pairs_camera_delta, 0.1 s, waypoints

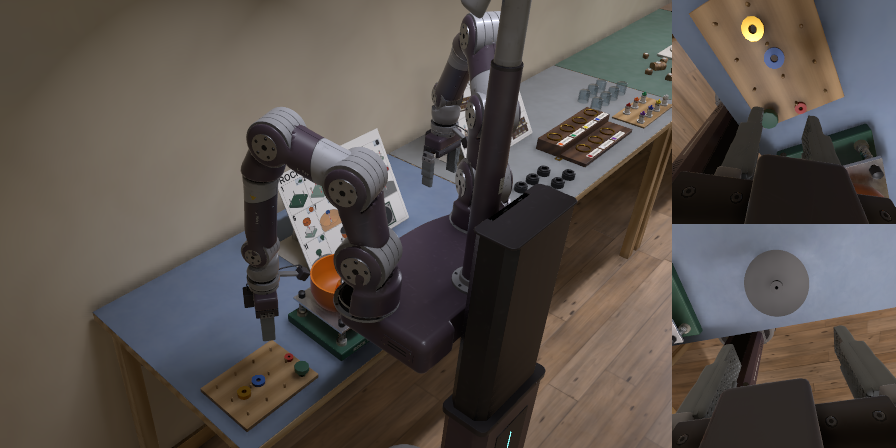R 272 -131 1785, 0 83 56, 70 -40 59, 94. L -153 232 1520, 1 82 57, -18 -56 81, 41. Base. Camera 1219, 0 -82 -57

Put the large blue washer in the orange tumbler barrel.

R: position x=+1 y=+0 z=+1 rotation rx=+0.5 ry=+0.0 rz=+0.1 | L: position x=-25 y=+54 z=+11 rotation rx=-0.2 ry=-5.9 rz=-3.8 | base forward=+0 left=+0 turn_left=+0.0
